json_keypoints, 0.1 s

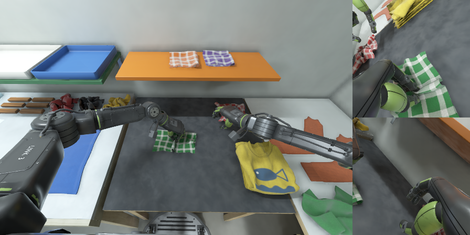R 520 -197 107, 34 17 -93, 82 43 37, 39, tips 15 20 124, 23 74 125, 6 74 125, -9 41 66, -21 39 60. L 470 7 17, -1 0 -100, -1 100 0, 0, tips 14 -35 125, 24 -49 125, 6 -51 126, -10 -43 56, -22 -42 51. Base. Camera 101 0 610, 66 1 -75, 2 -100 0
{"right": {"points": [480.2, -216.8, 218.7, 496.1, -209.6, 96.3, 544.8, -183.9, 118.6], "thumb": [15.4, 19.6, 124.2], "index": [23.4, 74.3, 124.9], "middle": [6.4, 73.7, 124.8], "ring": [-9.5, 40.6, 66.2], "little": [-21.2, 39.4, 60.1]}, "left": {"points": [471.4, 7.1, 137.3, 470.4, 17.4, 17.3, 470.6, -2.9, 17.3], "thumb": [14.4, -34.9, 125.5], "index": [23.5, -49.2, 125.4], "middle": [6.0, -51.2, 125.7], "ring": [-10.2, -43.0, 56.0], "little": [-22.0, -42.1, 50.9]}, "base": [0.0, 0.0, 0.000]}

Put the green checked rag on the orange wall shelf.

{"right": {"points": [480.5, -216.9, 218.6, 496.2, -209.7, 96.2, 545.3, -183.9, 118.6], "thumb": [15.4, 19.3, 124.2], "index": [23.3, 74.4, 124.9], "middle": [6.4, 73.9, 124.9], "ring": [-9.5, 40.7, 65.6], "little": [-21.6, 39.4, 59.8]}, "left": {"points": [471.6, 7.3, 148.9, 470.8, 17.5, 28.9, 471.0, -3.0, 28.9], "thumb": [16.9, -61.4, 115.6], "index": [20.0, -37.4, 120.4], "middle": [5.2, -41.3, 120.1], "ring": [-10.3, -43.2, 55.9], "little": [-21.6, -42.1, 50.9]}, "base": [0.0, 0.1, 0.000]}
